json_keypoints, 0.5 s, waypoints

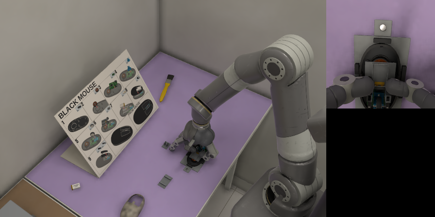R 429 -15 22, 0 0 -100, 98 18 0, 14, tips 0 -21 158, 30 95 176, 0 17 159, -30 95 176. Base. Camera -78 694 1220, 47 -48 -74, -72 -70 0
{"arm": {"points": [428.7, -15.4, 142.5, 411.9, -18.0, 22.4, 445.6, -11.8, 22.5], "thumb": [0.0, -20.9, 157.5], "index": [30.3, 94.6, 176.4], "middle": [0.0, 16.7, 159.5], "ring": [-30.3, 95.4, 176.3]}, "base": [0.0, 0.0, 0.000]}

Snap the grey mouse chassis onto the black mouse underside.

{"arm": {"points": [429.1, -15.7, 126.2, 419.0, -16.9, 6.2, 438.7, -13.3, 6.2], "thumb": [0.0, -15.7, 155.5], "index": [30.3, 94.1, 175.8], "middle": [0.0, 9.5, 156.7], "ring": [-30.3, 95.0, 176.5]}, "base": [-0.1, 0.0, 0.000]}
